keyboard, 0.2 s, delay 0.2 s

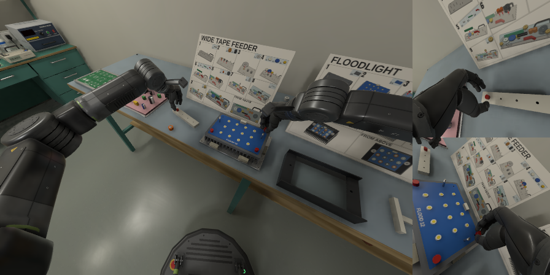R 217 370 349, 1 100 3, -11 -3 99, 4, tips 15 35 124, 23 54 125, 6 54 125, -10 43 56, -22 41 51. L -144 402 530, 0 100 1, -21 0 -98, 31, tips 15 -24 124, 24 -70 125, 6 -70 125, -10 -40 66, -21 -39 59. Base. Head 4 42. Camera 451, -1 77 64, 100 1 0

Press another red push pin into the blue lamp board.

R> f2 x4
